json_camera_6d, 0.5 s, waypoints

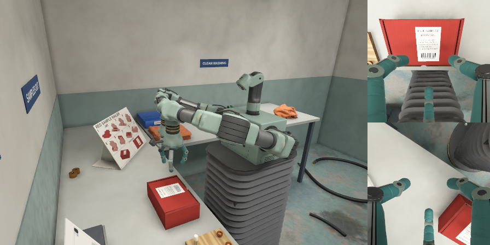R -87 130 1201, -2 84 54, 45 49 -75, 72, tips 0 -44 147, 38 22 147, -38 22 146. L -49 180 976, -2 95 33, -83 -20 53, 77, tips 0 47 147, 40 -23 146, -41 -23 147. Base. Camera 701, 2 -94 -33
{"right": {"position": [-0.087, 0.130, 1.201], "rotation": [0.895, -0.230, 0.382, 0.445, 0.491, -0.749], "gripper": 0.072, "thumb": [0.000, -0.044, 0.147], "index": [0.038, 0.022, 0.147], "middle": [-0.038, 0.022, 0.146]}, "left": {"position": [-0.049, 0.180, 0.976], "rotation": [-0.562, 0.260, -0.786, -0.827, -0.197, 0.527], "gripper": 0.077, "thumb": [0.000, 0.047, 0.147], "index": [0.040, -0.023, 0.146], "middle": [-0.041, -0.023, 0.147]}, "base": [0.000, 0.000, 0.000]}

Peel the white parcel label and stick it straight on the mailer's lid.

{"right": {"position": [-0.087, 0.130, 1.201], "rotation": [0.895, -0.230, 0.382, 0.445, 0.491, -0.749], "gripper": 0.073, "thumb": [0.000, -0.044, 0.147], "index": [0.038, 0.022, 0.147], "middle": [-0.038, 0.022, 0.146]}, "left": {"position": [-0.043, 0.167, 0.974], "rotation": [-0.562, 0.260, -0.785, -0.827, -0.195, 0.527], "gripper": 0.080, "thumb": [0.000, 0.048, 0.147], "index": [0.041, -0.024, 0.146], "middle": [-0.042, -0.024, 0.147]}, "base": [0.000, 0.000, 0.000]}
